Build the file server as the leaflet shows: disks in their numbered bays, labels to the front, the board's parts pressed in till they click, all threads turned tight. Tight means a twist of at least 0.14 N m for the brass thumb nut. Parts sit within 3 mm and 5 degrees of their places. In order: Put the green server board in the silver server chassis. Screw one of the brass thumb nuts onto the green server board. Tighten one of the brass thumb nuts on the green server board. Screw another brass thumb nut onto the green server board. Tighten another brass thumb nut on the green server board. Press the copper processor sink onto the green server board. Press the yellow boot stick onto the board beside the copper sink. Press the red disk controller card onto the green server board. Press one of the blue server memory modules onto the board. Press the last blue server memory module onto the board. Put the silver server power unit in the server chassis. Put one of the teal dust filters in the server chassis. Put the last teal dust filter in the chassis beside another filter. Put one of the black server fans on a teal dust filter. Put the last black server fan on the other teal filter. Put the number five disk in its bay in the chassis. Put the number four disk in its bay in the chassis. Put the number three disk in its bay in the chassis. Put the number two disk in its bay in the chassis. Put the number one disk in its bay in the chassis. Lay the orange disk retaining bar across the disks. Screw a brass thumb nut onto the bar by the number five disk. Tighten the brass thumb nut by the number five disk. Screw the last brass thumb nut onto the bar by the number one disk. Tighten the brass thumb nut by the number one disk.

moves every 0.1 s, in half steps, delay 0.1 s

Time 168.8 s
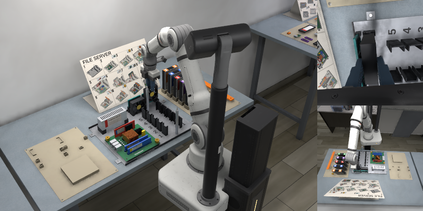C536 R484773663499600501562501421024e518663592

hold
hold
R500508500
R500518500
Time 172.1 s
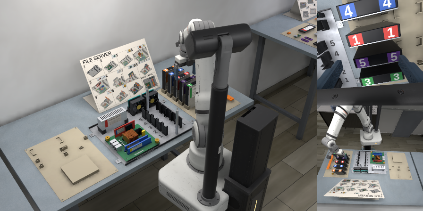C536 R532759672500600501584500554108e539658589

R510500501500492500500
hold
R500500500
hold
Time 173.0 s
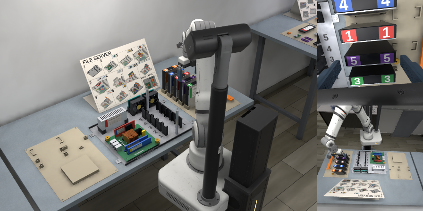C536 R535762673500600501579499561110e540658591

R500530500
R501524498
R500516500
R500506500500500500460
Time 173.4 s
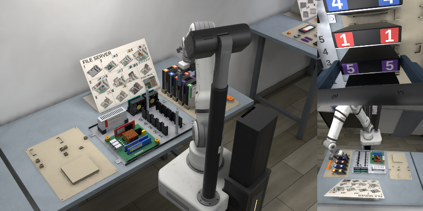C536 R535768673500600501579499561110e540660594

R500502500500500500460
R500502500500500500460
R500502500500500500460
R500502500500500500490
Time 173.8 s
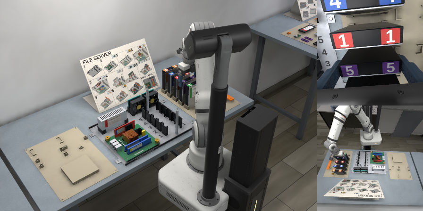C536 R535769673500600501579499561101e540661594

R500502500500500500490
R500502500500500500490
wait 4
R500480500
R497456497
R477436486
R453432470
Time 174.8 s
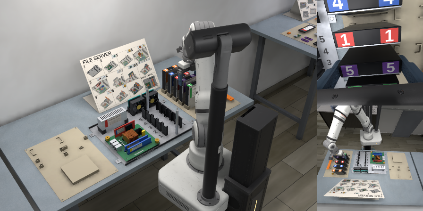C536 R535766673500600501579499561101e540659592

R425442453
R418458449
R412468447
R410472446
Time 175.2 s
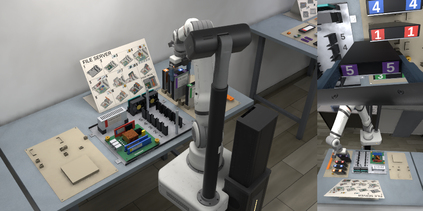C536 R521755665500600501579499561101e536654582

R411480444
R411490444
R410496446
R416498448
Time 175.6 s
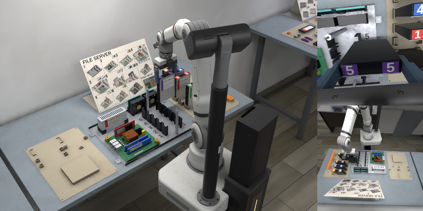C536 R502751653500600501579499561101e531651574

R432498457
R451498470
R472502483
R488504492
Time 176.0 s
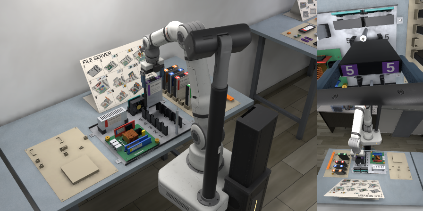C536 R486751644500600501579500561101e526651571

R499502497
R500498500
hold
hold
R502506501499500502500
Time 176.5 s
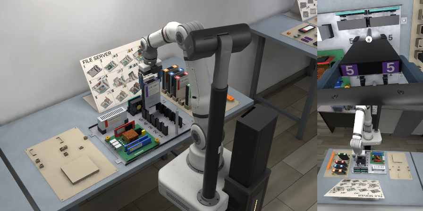C536 R485753643500600501579500561101e526651571

R502516501
R501526498
R500534500
R500542500
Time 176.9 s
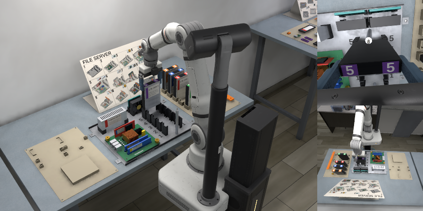C536 R485756643499600500579501561101e525652572

R502544501
R501540498
R501532498
R501518498
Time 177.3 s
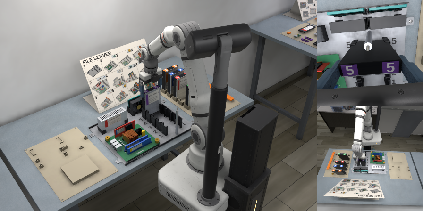C536 R485766643499600501579501561101e523654577

hold
R500496500500500500500
hold
R500500500500500500510
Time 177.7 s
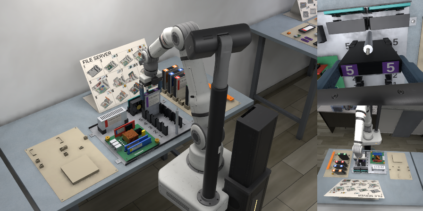C536 R485769643499600500579501561101e522654578

hold
hold
hold
R503496499
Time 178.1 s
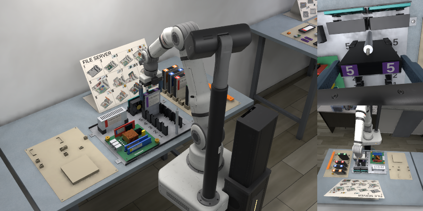C536 R485769643499600500579501561110e522655578

R503478499
R503456503
R515444524
R533446548
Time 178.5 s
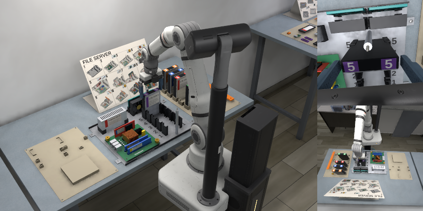C536 R485764644499600500579501561110e523653576

R547464570
R556482581
R558496588
R560504588501500498500
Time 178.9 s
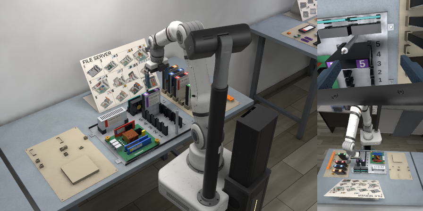C536 R494756657499600500579501561110e527654580

R560508588
R561508587
R561508587
R556508581
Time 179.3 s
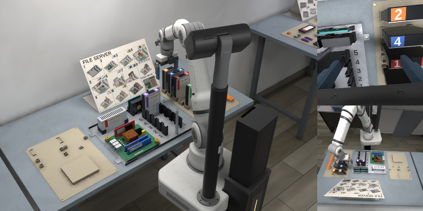C536 R508757676499600500579501561110e530661593

R546508567
R534504551
R521502532503500499500
R512500516
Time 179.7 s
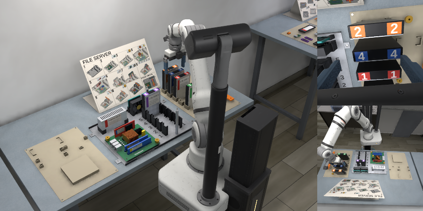C536 R518759690499600500579500561110e533669604

R504500506
hold
R500500500
hold
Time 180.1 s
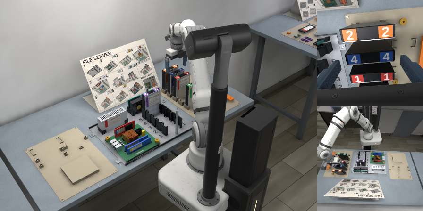C536 R520759693500600501579499561110e533670605

R500502500
R500514500
R500526500
R500532500
R500534500
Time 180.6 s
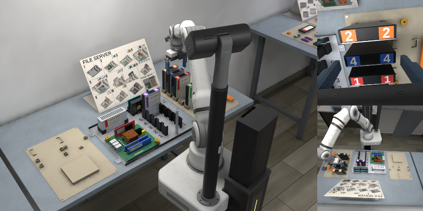C536 R520762693500600501579499561110e533671606

R501530498
R501524498
R500514500
R500508500500500500460
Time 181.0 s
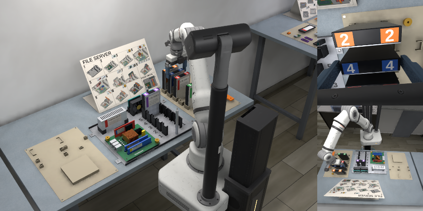C536 R520768693500600501579499561110e533672608

R500504500500500500460
R500502500500500500460
R500500500500500500460
R500500500500500500490
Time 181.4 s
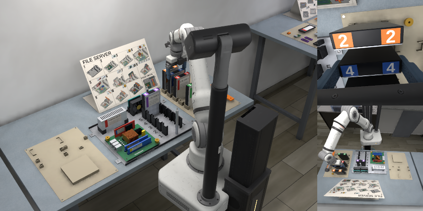C536 R520770693500600501579500561101e533673608

R500500500500500500490
R500500500500500500490
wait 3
R500478500
R500452500
R497420495
R495400488
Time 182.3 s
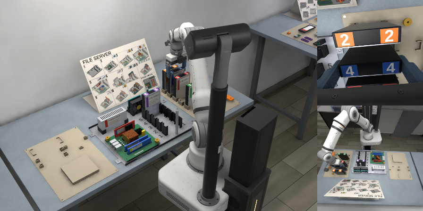C536 R520766693500600500579500561101e533672607

R492390480
R489392475
R484398465
R479408455
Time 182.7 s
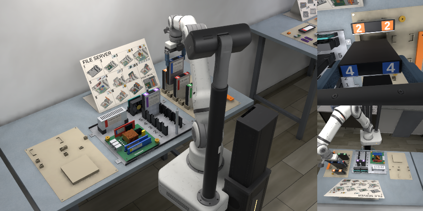C536 R518744689500600500579500561101e533665599

R469434433
R462460414
R455480404
R455490404
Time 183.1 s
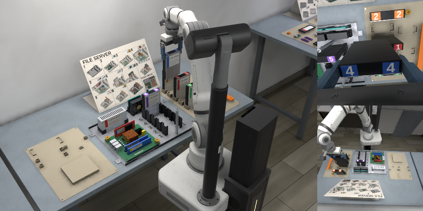C536 R511730676500600501579499561101e533656586

R455496404
R455496404
R454496401
R455500404
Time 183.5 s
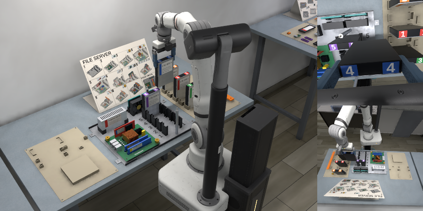C536 R501730655500600501579499561101e533649569

R460516414
R468538431
R481566460
R494582486
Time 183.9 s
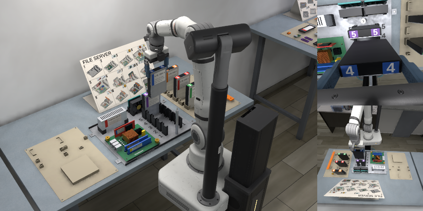C536 R492734637500600501579499561101e534646558

R500576500
R502556501
R501532498
R501516498
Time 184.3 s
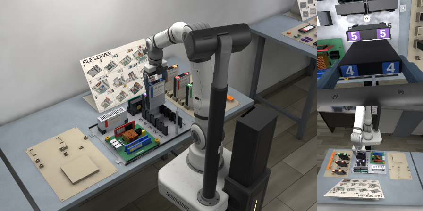C536 R491750635500600501579500561101e531647562

hold
hold
hold
hold
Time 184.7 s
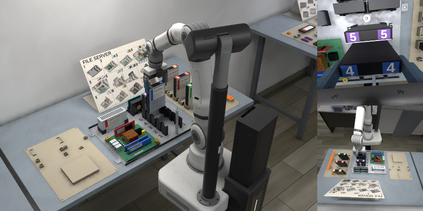C536 R491753635500600501579500561101e530648563

R502506501
R502518501
R501528498
R501534498
R501540498
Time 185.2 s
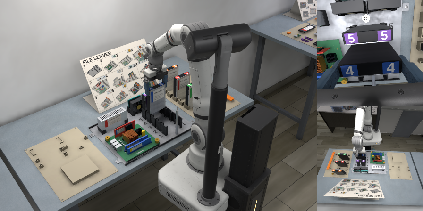C536 R491757635500600501579500561101e529648565

R500544500
R500542500
R500534500
R501518498
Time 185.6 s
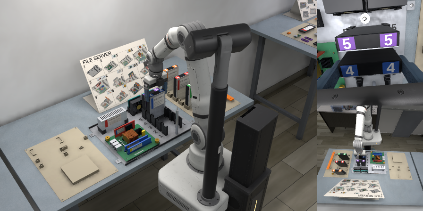C536 R491767635500600501579500561101e527650570

hold
hold
hold
R500500500500500500510
hold
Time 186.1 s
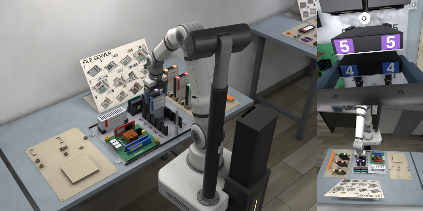C536 R491769635500600501579500561101e526651571

hold
hold
R502496501
R502478501
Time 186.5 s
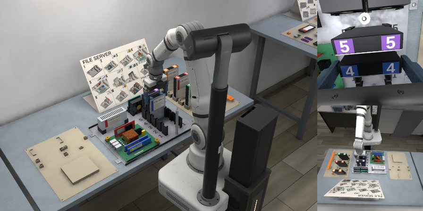C536 R491769635500600501579500561110e526651572

R504460501
R524450512
R548454526
R573472542
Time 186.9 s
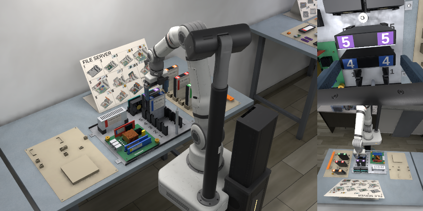C536 R493762636499600501579500561110e529649568

R585490548
R589500551
R590502552
R590500552
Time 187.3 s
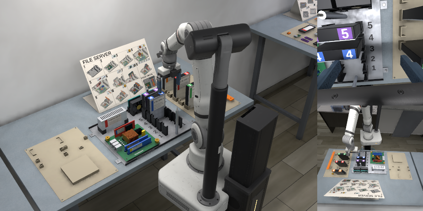C536 R510759645499600501579500561110e534649570

R589500550
R587500549
R583500548
R569500539
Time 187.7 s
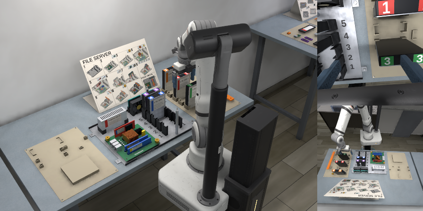C536 R530759656499600501579500561110e540651577

R552500529
R532500519
R518500510
hold
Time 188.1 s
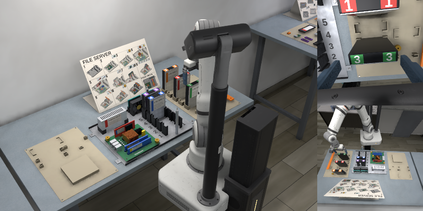C536 R542759663500600501579500561110e543653582

hold
R500500500
hold
R500502500
R500512500
R500526500
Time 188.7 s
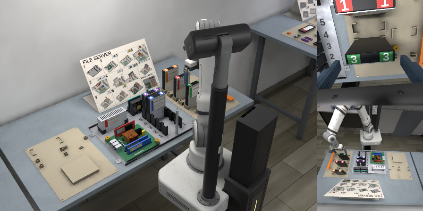C536 R543759663500600501579499561110e544654582

R500534500
R500536500
R500530500
R500524500
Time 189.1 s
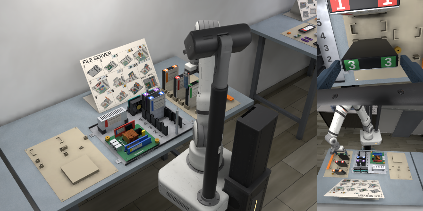C536 R543766663500600501579499561110e543655585

R500514500
R500506500500500500460
R500504500500500500460
R500502500500500500460
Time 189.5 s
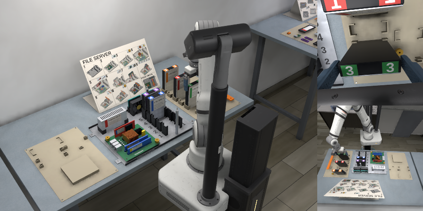C536 R543769663500600501579499561110e543656587

R500502500500500500460
R500500500500500500460
R500500500500500500490
R501500498500500500490
R501500498500500500490
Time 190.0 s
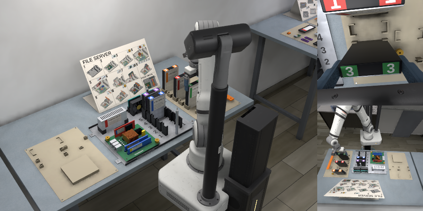C536 R543770663500600501579499561101e543656587

hold
R500500500
hold
hold
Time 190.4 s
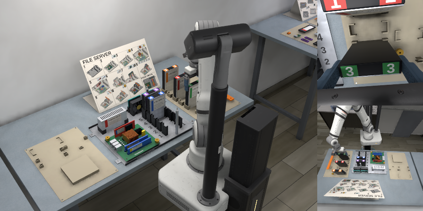C536 R543770663500600501579499561101e543656587

R500478500
R497456497
R479438481
R457436463
